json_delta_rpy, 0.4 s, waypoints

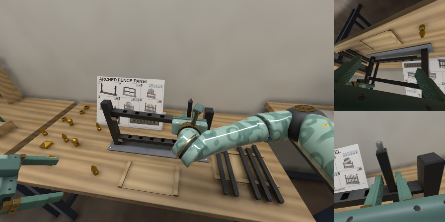R 583 -211 244, 90 -38 -21, -39 -92 0, 25. L 448 224 215, 29 -65 -70, 92 40 0, 110. Base. Head -14 36. Camera 198 -22 562, 79 -20 -58, -25 -97 0

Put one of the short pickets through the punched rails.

{"right": {"position": {"x": -1.3, "y": 0.9, "z": 42.5}, "rotation": {"roll": 0.0, "pitch": 0.1, "yaw": 0.0}}, "left": {"position": {"x": -0.2, "y": -0.1, "z": -0.3}}}
